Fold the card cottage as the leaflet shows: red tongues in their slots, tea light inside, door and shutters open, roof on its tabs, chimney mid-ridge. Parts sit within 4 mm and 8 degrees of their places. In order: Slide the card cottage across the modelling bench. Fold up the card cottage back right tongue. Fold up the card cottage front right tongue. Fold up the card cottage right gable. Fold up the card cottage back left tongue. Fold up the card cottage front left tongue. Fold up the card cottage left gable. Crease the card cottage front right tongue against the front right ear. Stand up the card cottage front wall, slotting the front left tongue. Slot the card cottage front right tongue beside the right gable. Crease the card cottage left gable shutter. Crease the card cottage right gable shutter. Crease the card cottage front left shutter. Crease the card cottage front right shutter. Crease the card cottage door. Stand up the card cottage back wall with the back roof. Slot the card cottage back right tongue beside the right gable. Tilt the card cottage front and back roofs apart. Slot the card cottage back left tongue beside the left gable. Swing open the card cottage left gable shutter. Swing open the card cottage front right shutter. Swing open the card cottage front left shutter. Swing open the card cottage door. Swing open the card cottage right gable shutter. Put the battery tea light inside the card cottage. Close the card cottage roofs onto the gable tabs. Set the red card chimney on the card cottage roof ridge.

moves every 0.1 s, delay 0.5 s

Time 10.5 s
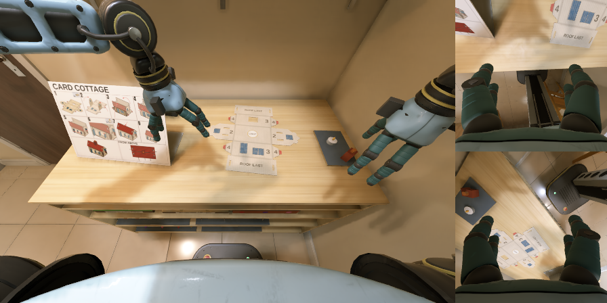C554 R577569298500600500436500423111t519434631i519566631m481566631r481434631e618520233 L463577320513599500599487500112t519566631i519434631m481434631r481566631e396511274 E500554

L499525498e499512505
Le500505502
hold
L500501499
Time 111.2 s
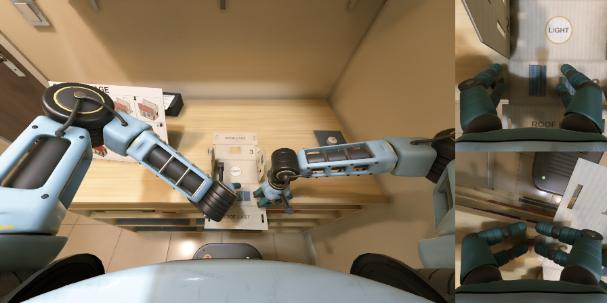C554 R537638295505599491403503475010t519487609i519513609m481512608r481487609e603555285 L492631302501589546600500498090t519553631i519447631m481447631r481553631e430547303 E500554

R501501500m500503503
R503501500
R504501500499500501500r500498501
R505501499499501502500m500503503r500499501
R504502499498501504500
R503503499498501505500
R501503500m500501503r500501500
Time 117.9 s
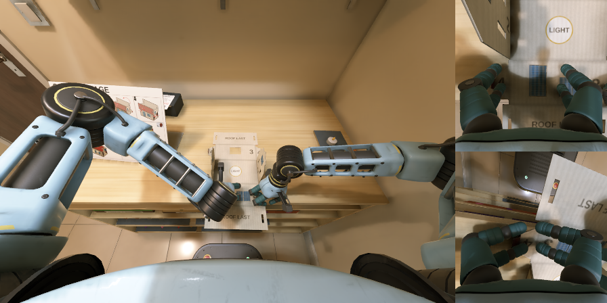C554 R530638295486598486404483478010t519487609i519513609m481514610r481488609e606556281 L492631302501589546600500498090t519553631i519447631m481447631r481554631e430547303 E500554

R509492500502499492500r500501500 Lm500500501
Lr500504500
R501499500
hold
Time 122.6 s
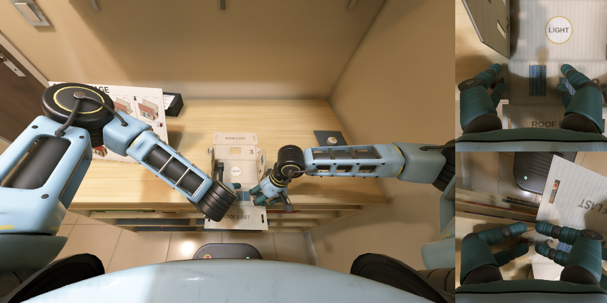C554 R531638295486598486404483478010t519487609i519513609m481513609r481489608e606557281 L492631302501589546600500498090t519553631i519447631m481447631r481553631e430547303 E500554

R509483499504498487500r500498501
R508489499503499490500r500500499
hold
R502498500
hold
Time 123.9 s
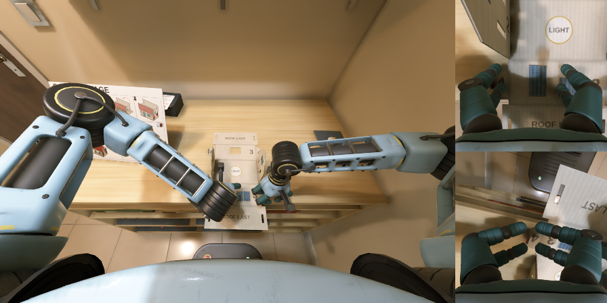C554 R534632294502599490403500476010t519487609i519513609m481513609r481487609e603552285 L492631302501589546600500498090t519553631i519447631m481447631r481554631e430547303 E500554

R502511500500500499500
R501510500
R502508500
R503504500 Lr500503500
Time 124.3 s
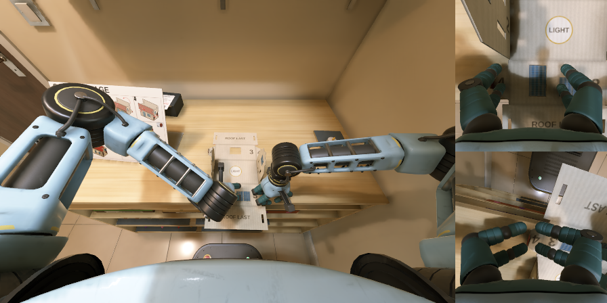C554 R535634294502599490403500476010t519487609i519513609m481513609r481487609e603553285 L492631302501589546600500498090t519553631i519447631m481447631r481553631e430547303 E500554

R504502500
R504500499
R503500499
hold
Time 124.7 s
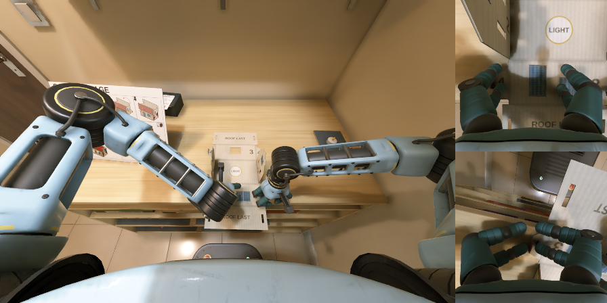C554 R535637294503599490403500476010t519487609i519513609m481513609r481487609e603555285 L492631302501589546600500498090t519553631i519447631m481447631r481554631e430547303 E500554

R501500500 Lm500500501
R500500500 Lr500503501
R498498500
R495495500
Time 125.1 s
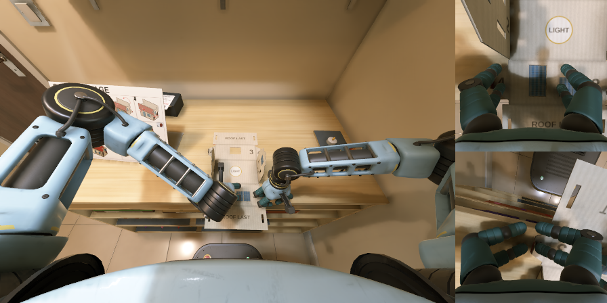C554 R537638294503599490403500476010t519487609i519513609m481513609r481487609e604555284 L492631302501589546600500498090t519553631i519447631m481447631r481553631e430547303 E500554

R495489500
R495485500500499500500 L499507499
R496484500501495501500 L499498499
R496485499502489501500 L499488499500498499500r500503499
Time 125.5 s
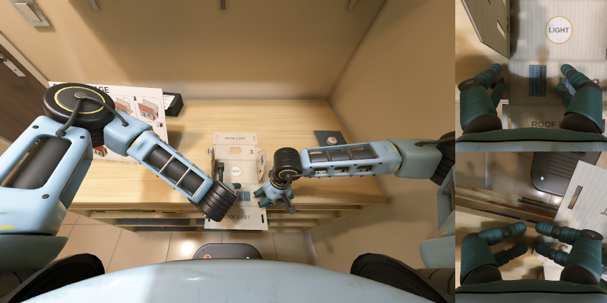C554 R537638294503599490403501476010t519487609i519513609m481513609r481487609e604555284 L492631302501589546600500498090t519553631i519447631m481447631r481553631e430547303 E500554

R495483498503481502500 L501483497496494494500m500499500r500503499e486491498
R494480496504474503500e500488499 L502482495492489487500r500499499e477494495
R493478495505469503500e501486499 L502487492488484482500m500500499r500498500
R492477496505465503500 L502491492485482479500
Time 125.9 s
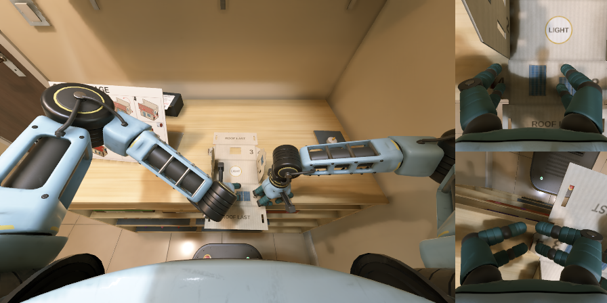C554 R536634294503599490403500474010t519487609i519513609m481513609r481487609e604553284 L492631302501589546600500498090t519553631i519447631m481447632r481554632e430547303 E500554

R490481498504464502500 L503493492484481477500
R488485500503463502500 L503494492484480477500r500499500
R487490501502462501500 L503494491484480476500
R486493502501462501500 L502494491484480476500
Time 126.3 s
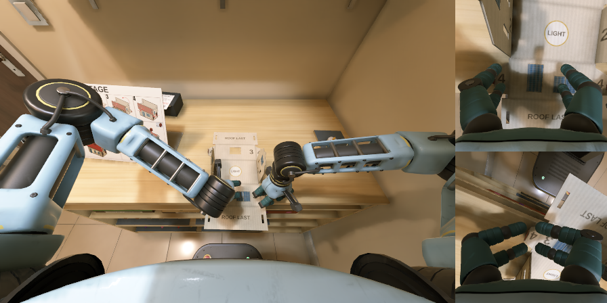C554 R534628294502600494411499455010t519487609i519513609m481513609r481487609e604551283 L492627300505591542600492505090t519553631i519447631m481447632r481555631e426544302 E500554

R485495502500462501500e487495511 L498496491484480476500
R485496502500462500500e486494512 L492497491483480477500
R485496502500463500500e484494512 L481501491483480477500
R485496503500463500500e486496511 L471503492483480476500
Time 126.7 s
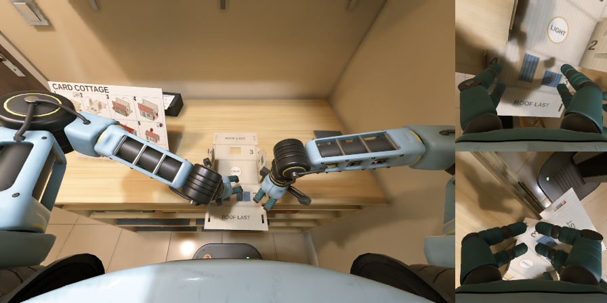C554 R531622293501600500440500420010t519487609i519513609m481513609r481487609e603547284 L494624297523594526589469533090t519553631i519447631m481447631r481554631e411549298 E500554

R485496503500462500500e487497510 L463506491484480476500
R485496503500462500500e486497510 L458508490484481477500
R486497504500462500500e485496510 L456510488484481478500
R486498505500462500500 L457511486485482479500
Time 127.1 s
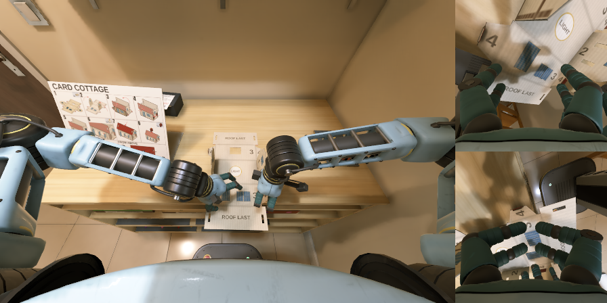C554 R526621294500600500474500403010t519487609i519513609m481513609r481487609e600546287 L494623295540590518571457555090t519553631i519447631m481447631r481553631e400553292 E500554

R485499511500462501500 L461511486488484482500
R484501517500463501500 L468510488491488486500
R483502524500463501500 L479507492495492492500
R482504530500462500500
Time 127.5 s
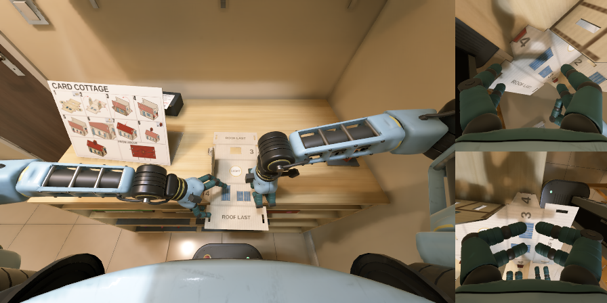C554 R521619296501600500522500402010t519487609i519513609m481513609r481487609e595544292 L481625291562578512541455579090t519553631i519447631m481447631r481553631e377557266 E500554

R482505533500462500500
R482505535500462501500
R482505535500462501500
R482506535501463501500
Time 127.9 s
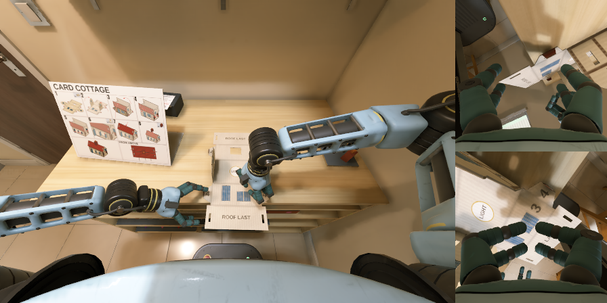C554 R516620301500600499560499420010t519487609i519513609m481513609r481487609e589544295 L470629288573567514521459589090t519553631i519447631m481447631r481553631e371556247 E500554

R484510535501464501500
R488516533501467501500
R493520528501473501500
R497522521501480501500
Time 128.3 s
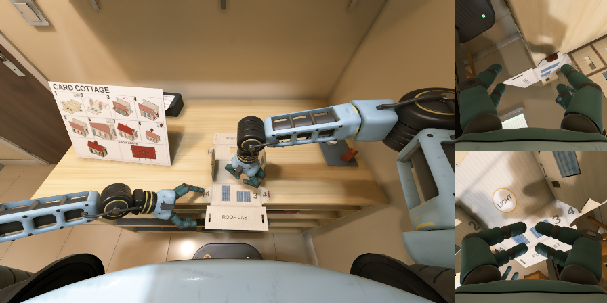C554 R510621312501600498588499452010t519487609i519513609m481513609r481487609e582546298 L469629287573567515519460589090t519553631i519447631m481447631r481553631e371555246 E500554

R500516513501488501500
R501509506501494500500
hold
hold
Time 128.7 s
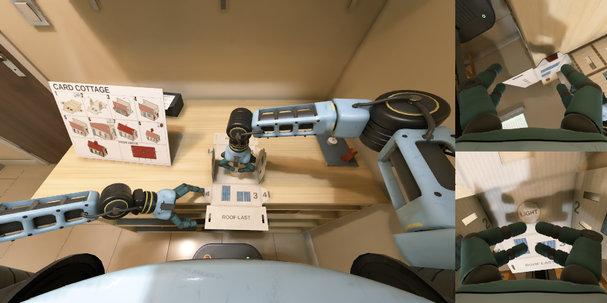C554 R505626323501600499599499488010t519487609i519513609m481513609r481487609e575549301 L469629287573567514519460589090t519553631i519447631m481447631r481553631e371555246 E500554

hold
hold
hold
R502499499
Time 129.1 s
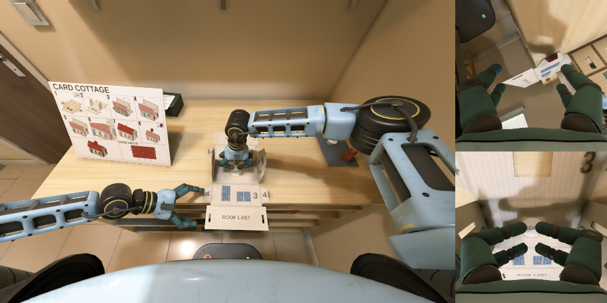C554 R505630326501600499600499499010t519487609i519513609m481513609r481487609e573552301 L469629287573567514519460589090t519553631i519447631m481447631r481553631e371555246 E500554

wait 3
Lt500508500i500508500m500504500r500504500
Lt500512499i500516501r500507499
Lt500518495i500516501m500504500r500514496
Lt500522490i500516500r500516494
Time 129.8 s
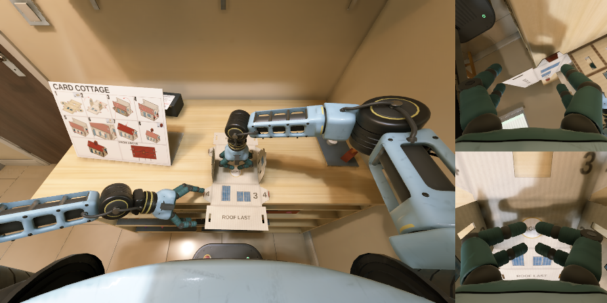C554 R505630327501600500600499499010t519487609i519513609m481513609r481487609e573551301 L469629287573567514519460589090t519553631i519447631m481447631r481553631e371555246 E500554

Lt500520490i500515500r500516494
Lt500515492i500514499r500512495
Lt500510494i500512499r500508496
Lt500509494i500511499r500507497
Lt500506496
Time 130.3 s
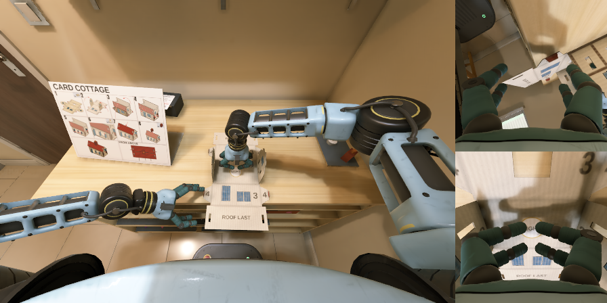C554 R505630327501600500600499499010t519487609i519513609m481513609r481487609e573551301 L469629287573567514519460589092t519568629i519460632m481450631r481562630e371556246 E500554

Lr500504499
Lr500504498
Lr500505498
Lr500505497
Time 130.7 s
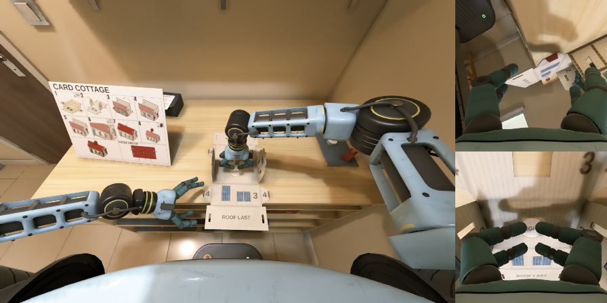C554 R505630327501600500600499499010t519487609i519513609m481513609r481487609e573551301 L469629287573567514519460589096t519587618i519475631m481451631r481576624e371555246 E500554

Lr500505497
Rt500488501i500512501m500512501r500488501 L502499498r500505497
Rt500477509i500524510m500523510r500476510
Rt500471519i500530521m500530521r500470521 L503499498r500504497
Rt500462520i500539520m500539520r500461520 Lr500504497
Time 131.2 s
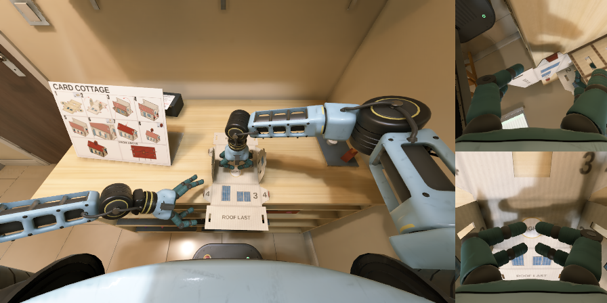C554 R505630327501600500600499499010t519487609i519513609m481513609r481487609e573551301 L469629287573567514519460589095t519592615i519481631m481451631r481583621e371556246 E500554

R502502499t500468513i500534513m500534513r500466513
R502508498501500501500
R503512498t500491500i500512500m500512500r500488500
R502512498
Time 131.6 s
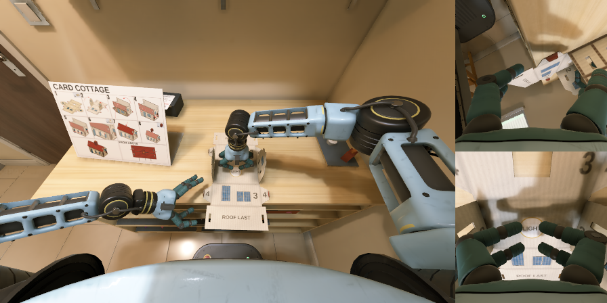C554 R505630327501600499600499499038t519472615i519526614m481526614r481474614e573551301 L469629287573567514519460589095t519592615i519481631m481451631r481588618e371556246 E500554

R502511499
R501510499500501500500
R501509499
hold
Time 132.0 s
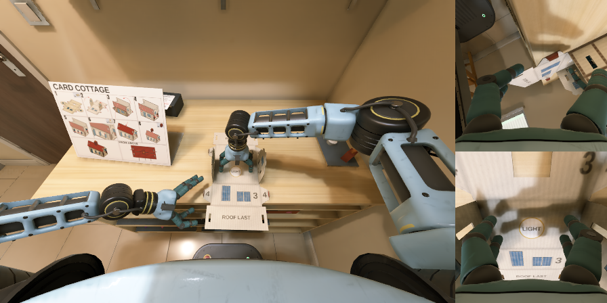C554 R505631326500600500600500499111t519436631i519563632m481563631r481437631e574552301 L469629287573567514519460589095t519592615i519481631m481451631r481592615e371556246 E500554

hold
Ri500499501m500499501
hold
Ri500498501m500498501r500500501
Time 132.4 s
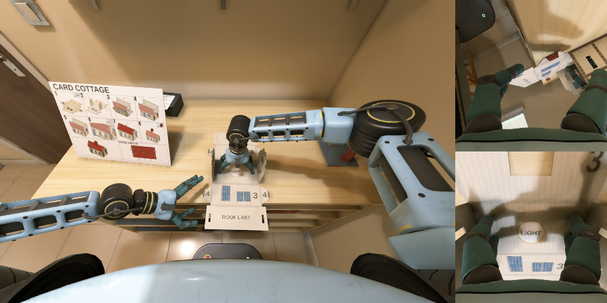C554 R505634327500600500600500498111t519434631i519567631m481567631r481434631e573554301 L469629287573567515519459589095t519592615i519481631m481451631r481592615e371556246 E500554

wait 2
Rm500498501 L504511501500501500500
Rt500501500 L507521502
Ri500498500r500501500 L514525502
Rm500497501 L519519501
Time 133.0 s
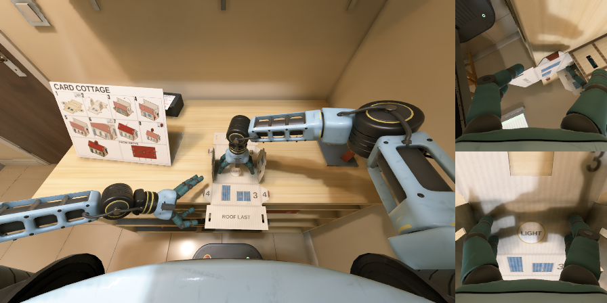C554 R505634327500600501600500498111t519434631i519567631m481567631r481434631e573554302 L469629287573567515519459589095t519592615i519481631m481451631r481592615e371556247 E500554

Ri500497501 L523510500499499499500
Rt500501501 L523502500497497497500
L515494501494494493500
L505489502491490489500
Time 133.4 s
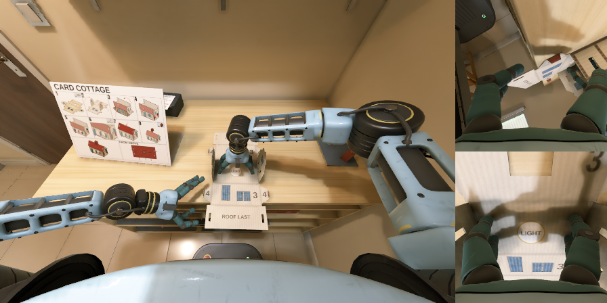C554 R505634327500600500600500498111t519434631i519567631m481567631r481433631e573554302 L470632288573567514520459589095t519592615i519481631m481451631r481592615e371557250 E500554

L497485506488487487500m500501500e496495489
Re498500501 L495483511486486486500m500502501e494497484
L495484517484485487500m500503501
L496485522484485487500
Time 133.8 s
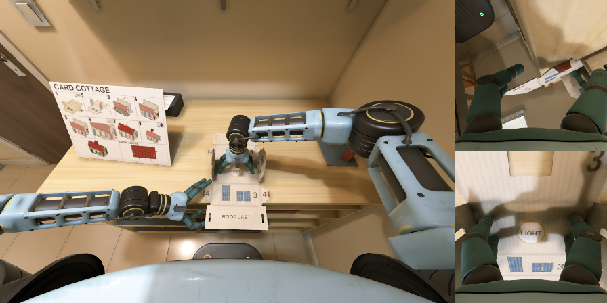C554 R505634327500600500600500498111t518433631i519567631m481567631r481433631e573554302 L477636288574566514518461590095t519592615i519481631m481451631r481592615e375562258 E500554

Ri500497502m500496502 L497488526483484488500m500504501
Ri500496502 L499491527484483489500
Rt500502501r500502501 L501494531485482491500m500504500
L503495533486482492500m500503499
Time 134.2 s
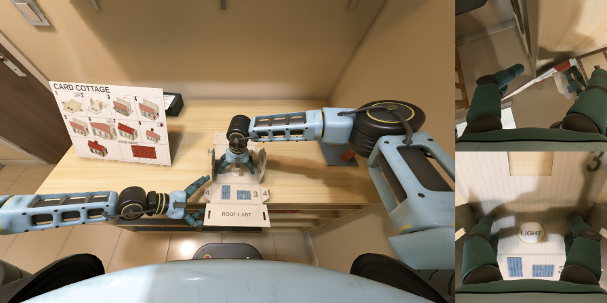C554 R505634327500600500600500498111t518433631i519567631m481567631r481434631e573553302 L477632289580558515503470595095t519592615i519481631m481451631r481592615e373560256 E500554

L503494533489486494500m500501499
L503492531491490496500m500499499
Rm500495501 L501491528493493497500m500498499
Rt501502500 L501492526494495498500m500498500
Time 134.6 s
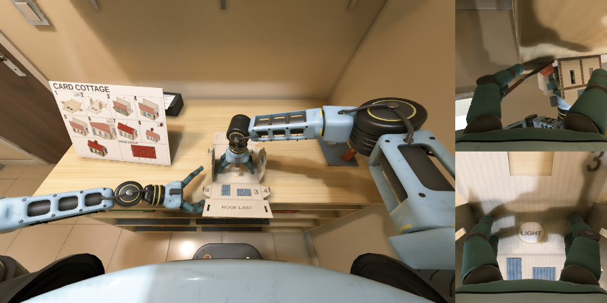C554 R505634327500600500600500498111t518434631i519567631m481567631r481434631e573552302 L476627298584550521481491598095t519592615i519481631m481452632r481592615e373562254 E500554

L501494523m500500501
Ri500495501r500502500 L501495522497498499500i500502500m500502502
L501496518i500505500
Rm500495502 L501497515i500507500m500502501
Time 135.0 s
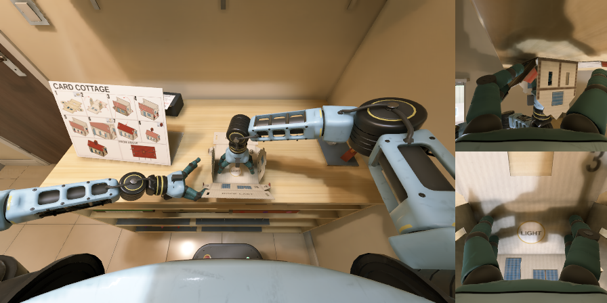C554 R505634327500600500600500498111t518434631i519567631m481567631r481434631e573552302 L477626308584547527467504594095t519592615i519481631m481452631r481592615e374563257 E500554

Rt500502501i500495502r500502501 Li500510499m500501500
L502498506501500500500i500513497
L503498504505502502500i500512496
L504496503510505503500i500506497m500500499
